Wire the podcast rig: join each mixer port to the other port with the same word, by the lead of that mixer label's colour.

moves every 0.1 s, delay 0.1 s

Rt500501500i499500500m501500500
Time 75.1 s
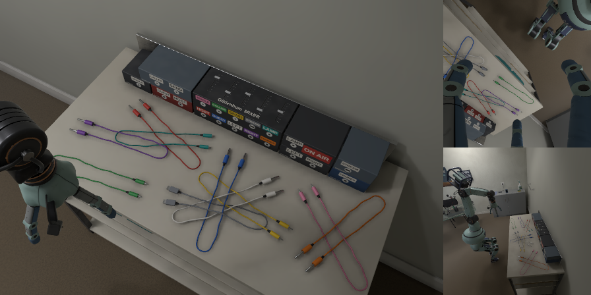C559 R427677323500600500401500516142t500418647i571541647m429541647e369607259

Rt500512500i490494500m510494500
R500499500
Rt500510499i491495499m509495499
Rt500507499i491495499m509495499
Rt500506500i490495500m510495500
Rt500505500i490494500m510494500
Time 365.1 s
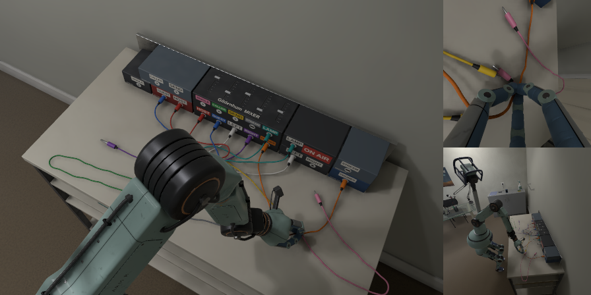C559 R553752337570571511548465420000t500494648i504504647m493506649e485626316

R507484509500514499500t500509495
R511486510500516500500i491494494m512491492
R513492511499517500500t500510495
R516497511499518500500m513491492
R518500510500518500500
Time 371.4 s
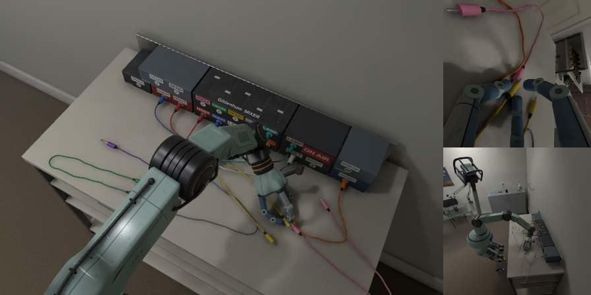C559 R548759350543558431442459430022t500481647i517510646m483510647e482667340

R500506499t500504500m504497500
Rt500503501i496498500m501498500
Rt500498501i496498500m498499500
Rt500499500i497499499m502496499
Rt500501499i496498497m505494497
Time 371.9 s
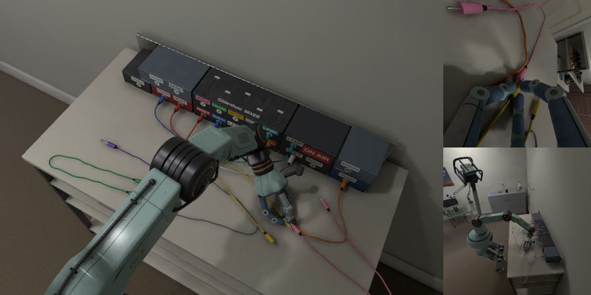C559 R548760351544558431442460429010t500489646i511507647m488510647e482669340

R499501499
R499499500t500502499
R499495500t500503499
R500491501t500503499m503495498
R500486501i501500501m502496499
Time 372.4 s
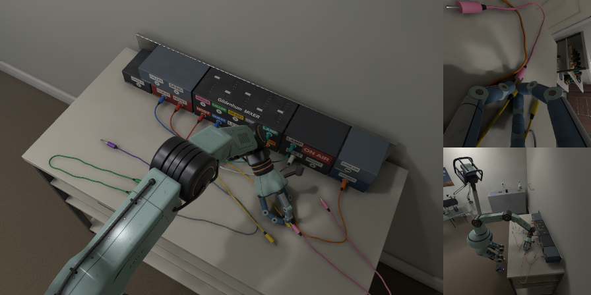C559 R548759350543558431442460430007t500488646i508505644m489509646e482668340

R499484501t500502499
R499486501m503496498
R500490501
R500495500
R500498500
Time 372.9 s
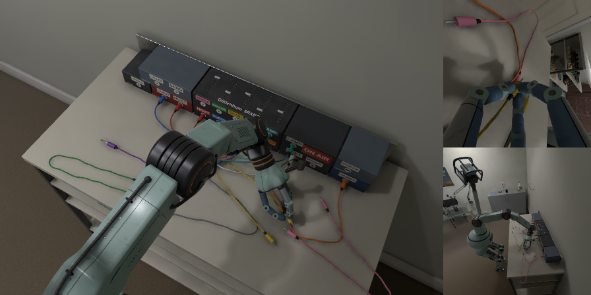C559 R548752351543558431442460429008t500488646i509505645m489508646e481662339

hold
hold
R492498499500499500500
R482496498500497500500
R468493497499495500500
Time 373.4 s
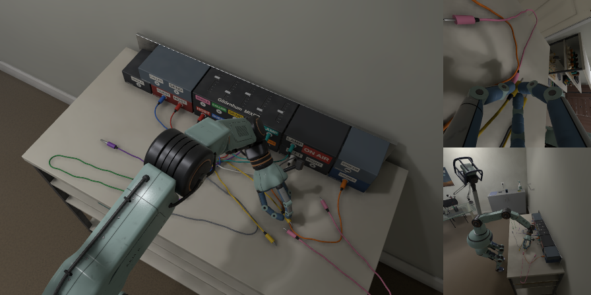C559 R546751350544558432443460429008t500488646i509505645m489508646e481660339

R458492496499493500500
R457496496500494500500t500504498i499500499
R463500496500495500500t500505498i498499499m504496498
R476504497i497498499m505495497
R488507499500499501500i499499500m504495498
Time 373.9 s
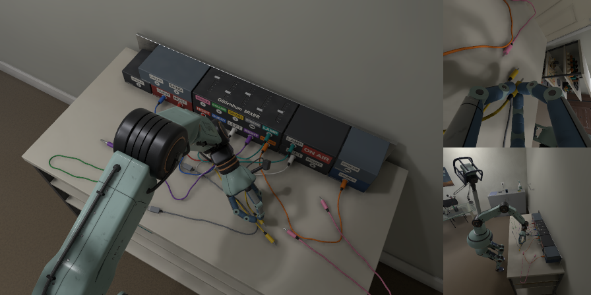C559 R526749348552557437451459423007t500488646i508504644m489509646e470646341

Rt500502499i501501500m503496498
Ri502501501
hold
Rt500503499
R501501499
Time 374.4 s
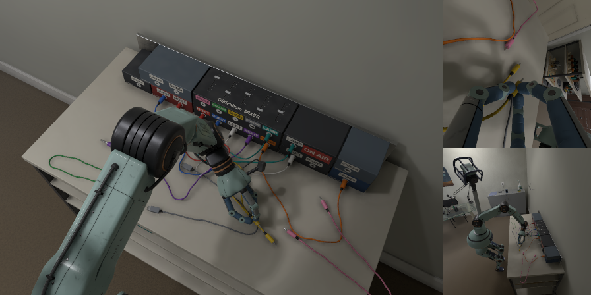C559 R524751348552558437451459423007t500488646i508505645m489509646e468646341

R506502494
R512504489
R518506485500499500500
R522507482
R518507484
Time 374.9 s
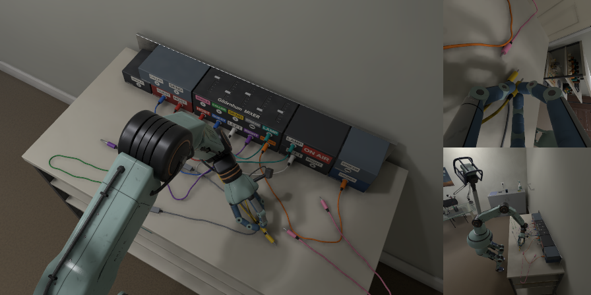C559 R530753343552558437452459423007t500488646i508505645m489509646e472647340

R512508489
R506507494m502496499
R503506498t500502499m501497499
R501506499499500499500t500501500m501499500
R500506498498500498500t500499500i501501500m500501500
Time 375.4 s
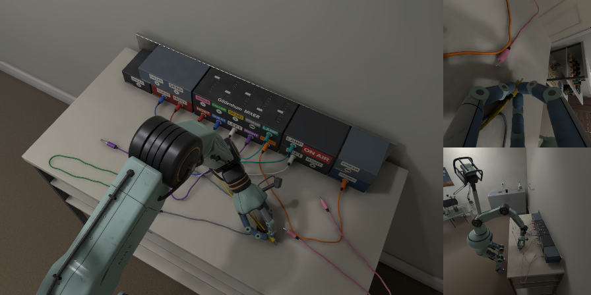C559 R535757339552557437452459423008t500488646i508505645m488509647e476649338

R500506499497500497500t500498500i502501500m499501500
R500506499497500498500
hold
Rm498499500
Rt500503500i502502501m502494500
